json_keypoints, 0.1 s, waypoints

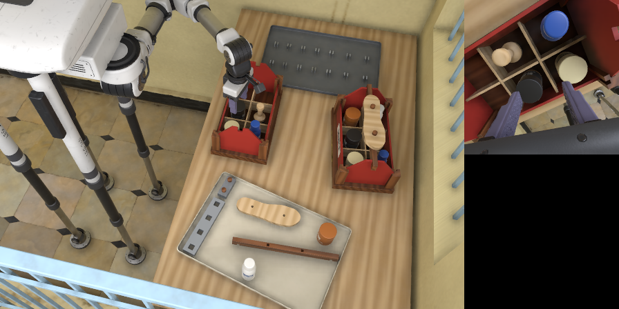R 543 128 146, 2 -1 -100, -27 -96 0, 57. Base. Camera 725 -746 1279, -12 51 -85, 97 23 0
{"arm": {"points": [540.0, 128.9, 265.6, 553.2, 165.2, 145.6, 532.4, 90.9, 145.7]}, "base": [0.0, 0.0, 0.000]}

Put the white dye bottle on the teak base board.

{"arm": {"points": [549.8, 100.2, 290.5, 560.5, 136.8, 170.4, 540.2, 62.4, 170.7]}, "base": [-0.1, -0.5, 0.000]}
